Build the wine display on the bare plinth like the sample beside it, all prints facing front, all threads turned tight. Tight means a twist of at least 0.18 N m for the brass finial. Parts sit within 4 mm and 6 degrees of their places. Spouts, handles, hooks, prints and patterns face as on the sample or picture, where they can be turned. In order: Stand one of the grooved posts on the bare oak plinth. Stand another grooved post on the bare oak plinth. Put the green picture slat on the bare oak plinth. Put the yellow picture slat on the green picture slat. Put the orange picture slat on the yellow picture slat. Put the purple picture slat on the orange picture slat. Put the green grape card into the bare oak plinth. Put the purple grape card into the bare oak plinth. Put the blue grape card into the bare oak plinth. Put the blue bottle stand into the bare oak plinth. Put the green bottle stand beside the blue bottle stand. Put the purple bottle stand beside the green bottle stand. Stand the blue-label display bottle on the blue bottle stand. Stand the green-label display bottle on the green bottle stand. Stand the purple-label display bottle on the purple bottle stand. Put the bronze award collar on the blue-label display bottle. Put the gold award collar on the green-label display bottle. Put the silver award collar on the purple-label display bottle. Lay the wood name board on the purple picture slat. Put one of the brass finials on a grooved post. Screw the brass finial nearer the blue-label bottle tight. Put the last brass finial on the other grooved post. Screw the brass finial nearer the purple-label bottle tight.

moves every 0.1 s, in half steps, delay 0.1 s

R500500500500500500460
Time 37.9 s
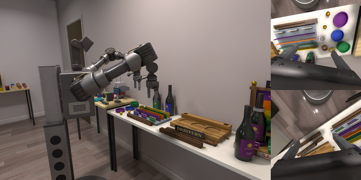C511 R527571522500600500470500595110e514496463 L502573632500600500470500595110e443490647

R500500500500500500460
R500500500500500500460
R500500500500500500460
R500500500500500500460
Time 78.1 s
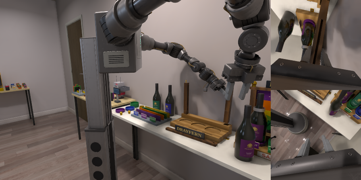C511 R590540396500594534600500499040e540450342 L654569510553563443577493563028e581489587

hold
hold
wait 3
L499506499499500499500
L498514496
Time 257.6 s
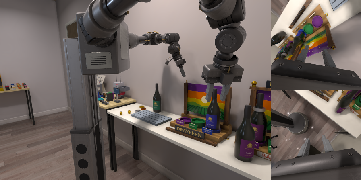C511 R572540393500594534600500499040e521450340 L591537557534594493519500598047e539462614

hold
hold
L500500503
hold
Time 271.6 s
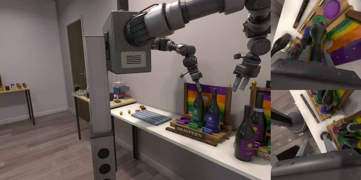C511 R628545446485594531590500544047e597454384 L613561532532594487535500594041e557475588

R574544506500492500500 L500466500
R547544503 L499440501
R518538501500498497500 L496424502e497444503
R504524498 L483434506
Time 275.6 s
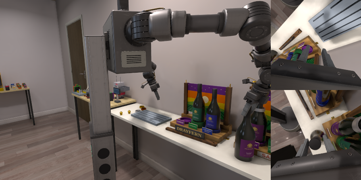C511 R638576447484594530588500547047e603474398 L545583572534594495513500599041e502493632

hold
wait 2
R500500500500500500493
hold
hold
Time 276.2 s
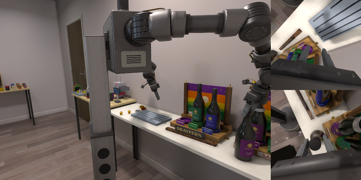C511 R638576447484594530588500547040e603474398 L545583572534594495513500599041e502493632

R500498500500500500493
hold
R500500500500500500493
hold
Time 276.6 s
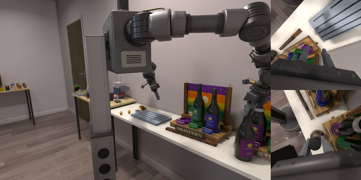C511 R638575447484594530588500547029e603474398 L545583572534594495513500599041e502493632

R499500499500500500493
hold
R500500500
R499496501500500500504
R499472501
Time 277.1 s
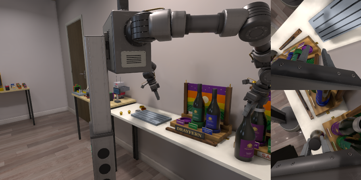C511 R638575447484594530588500547029e603474398 L545583572534594495513500599041e502493632

R494444503
R474428516501506499500
R447428530500510500500
R426438543501516501500
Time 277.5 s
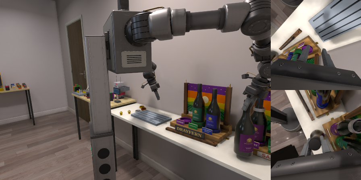C511 R635565449485594530589500545029e601465393 L545583572534594495513500599041e502493632

R415448552501518501500e488470472
R411460556501520501500e491478480
R414464565501520501500e499484499 Le507494498
R421470571501520501500e505490518
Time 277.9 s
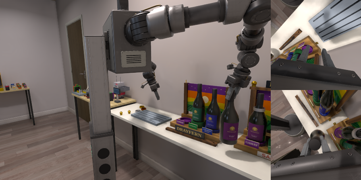C511 R615554462490594532595500531029e600460389 L545583572534594495513500599041e502493632

R430474580501520501500e511492541
R437484587501520501500e516496562
R445490596501520501500
R449494603501520501500
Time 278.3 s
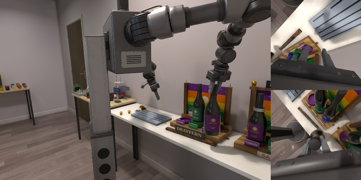C511 R602551480495594534599500517029e603459400 L545583572534594495513500599041e503492632

R452496606500520500500
R455496609500520500500
R456498607500520500500
R455498606501520501500e493502618
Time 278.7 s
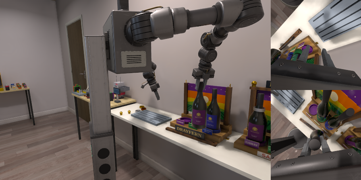C511 R593550502499594534600500502029e605460423 L545583572534594495513500599041e503492632

R455498606501520501500e485500621
R456498604500520500500e478498617
R456498607500520500500
R469496603501520499500
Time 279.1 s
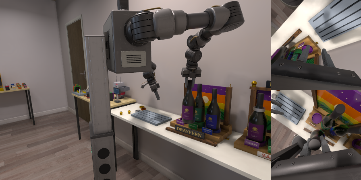C511 R584551524504594533599500488029e601461448 L545584572534594495513500599041e503492632

R483496600501520499500
R508498590501520499500
R531500584500520500500
R554502576501518501500
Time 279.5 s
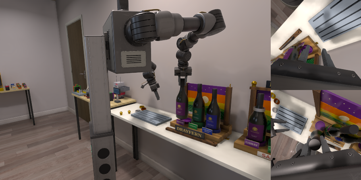C511 R585551544509594532596500473029e593463467 L544583572534594495513500599041e503492632

R565506565501516499500
R554520542501512499500
R529534519501506499500
R511536505
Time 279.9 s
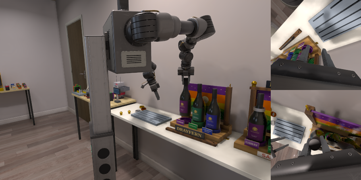C511 R595554554511594532594500465029e589468475 L545584572534594495513500599041e503492632

R504530498
R500516497
hold
hold
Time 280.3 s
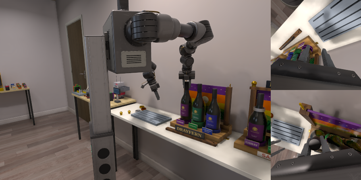C511 R595559555512594532594500465029e588471475 L545583572534594495513500599041e503492632

hold
hold
hold
hold
R499508499500502500500
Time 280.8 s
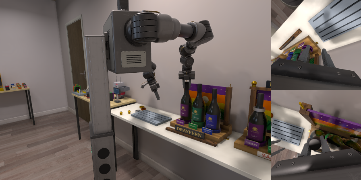C511 R595559554512594532594500465029e588471475 L545583572534594495513500599041e503492632

R497518500
R497526500
R500528500
R501524499
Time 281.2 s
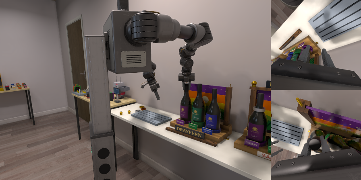C511 R595565555512594532593500464029e588474476 L545583572534594495513500599041e503492632

R499516499
R499506499
hold
hold
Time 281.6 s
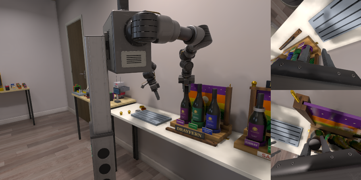C511 R595567555512594532593500464029e588476476 L545583572534594495513500599041e503492632

hold
R500502500500500500512 L496506513500506506531
L488512530502512510500
L482520551505520515500
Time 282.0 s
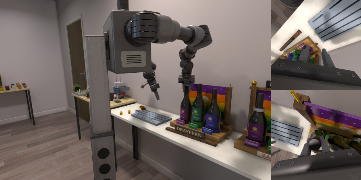C511 R595567554512594532593500464037e587476476 L544585575531595495517500598052e500492633

R500498500 L476526566506526520500
R500482500 L474530574506530522500
R500462500 L474530574506530522500
R500438500 L472530576509530522500
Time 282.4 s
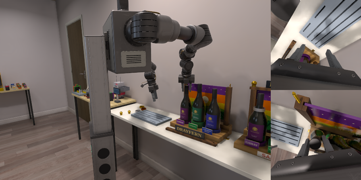C511 R595563555512594532593500464041e588474476 L539591589515599494537500593072e495489635

R501422496 L472528576510532521500e506490500
R506422479500502500500 L475528576510532521500
R510434457499504501500 L477528577512530519500
R518450429499508501500e534450435 L477528577515530519500
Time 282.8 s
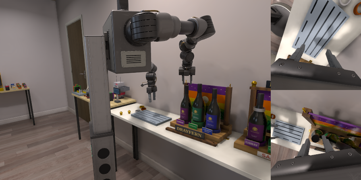C511 R596548551513594532593500463041e591463470 L533597606500600500557501582072e496488635

R523462406500510500500 L474526577516530518500
R525468395500510500500 L475526578517530516500
R524470393500510500500 L475526578517530516500
R524470393499512501500 L478526578517530516500e525508491
